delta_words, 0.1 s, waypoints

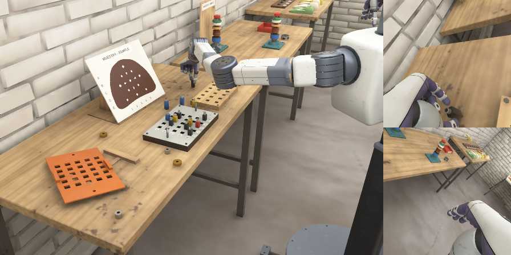R 772 398 1666, 0 100 0, 2 0 100, 96, tips 15 -12 123, 21 106 124, 4 106 125, -13 107 122, -28 104 102. L 9 684 1682, 0 100 0, 37 0 -93, 14, tips 15 -27 124, 15 -68 125, 6 -43 74, -10 -40 66, -21 -40 59. Base. Camera 726, 0 49 87, 100 0 0

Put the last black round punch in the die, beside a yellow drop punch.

R right 0 L down 1 tipaway 0 close 1t500497500i500502500m500500500r500500500l500500500 B500500500
